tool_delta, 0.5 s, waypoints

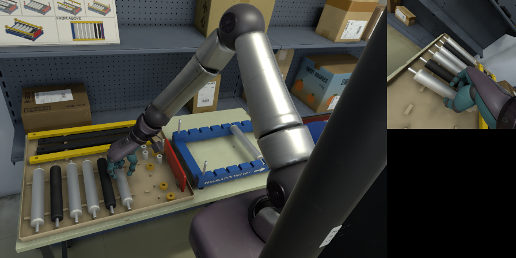R -148 668 623, 0 100 0, -93 0 -38, 19, tips 15 23 124, 15 71 126, 6 43 74, -10 40 66, -21 39 59. Base. Camera 710, 8 59 80, 99 -13 0

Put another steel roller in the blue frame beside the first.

R500500515500499500494t500505500i500498499m500500500r500500499l500500500 B500500500
